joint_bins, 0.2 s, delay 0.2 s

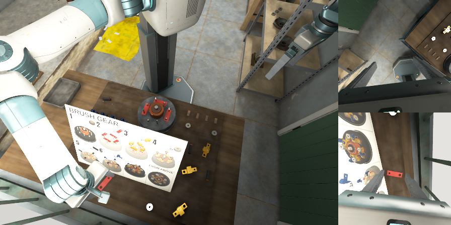R joints 106 71 -125 79 -81 72 161, 560 -644 64, 0 0 -100, 40 -92 0, 73. L joints 101 35 -84 104 -79 100 -110, 581 161 275, 0 0 -100, 0 -100 0, 128. Torso joints 723. Base. Camera 695 -452 746, -35 25 -90, 53 85 3

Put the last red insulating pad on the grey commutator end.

128 128 128 127 129 128 129 146 128 128 128 128 128 128 128 255 128 128 128 128
